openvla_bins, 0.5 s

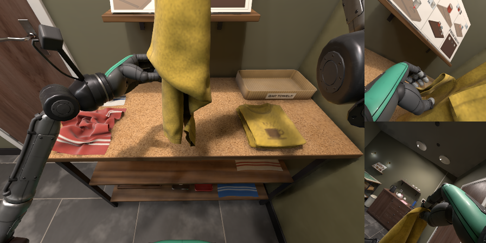R -1 -297 99, -73 63 25, -56 -36 -74, 0, tips 14 41 125, 21 50 126, 5 51 126, -12 47 121, -27 49 109. L -35 -123 354, 99 -1 14, 10 73 -68, 37, tips 15 -21 124, 21 -73 125, 4 -73 125, -12 -74 121, -28 -76 110. Base. Head 0 38. Camera 1256, 0 -68 -74

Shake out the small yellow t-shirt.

128 128 128 128 128 128 0 128 128 128 128 128 128 128 128 128 128 128 128 128 128 128 128 128 128 128 128 128 100 128 128 128 128 128 128 128 129 128 128 129 128 128 128 128 128 128 128 128 128
